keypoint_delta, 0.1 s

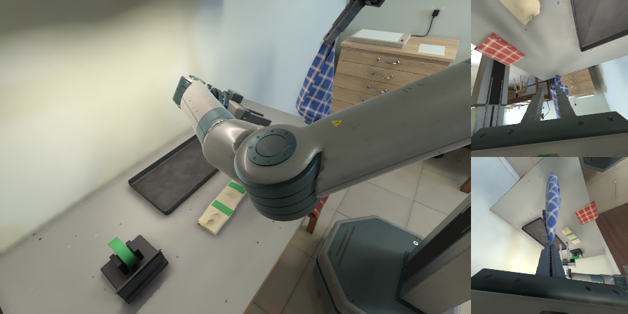R 280 214 760, -59 79 -16, 20 -4 -98, 2. L 66 395 602, 71 57 40, -50 0 87, 31. Base. Camera 1378, -3 67 74, 100 5 0

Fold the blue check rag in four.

R500500500501500496499500505 L500500500 B500500500
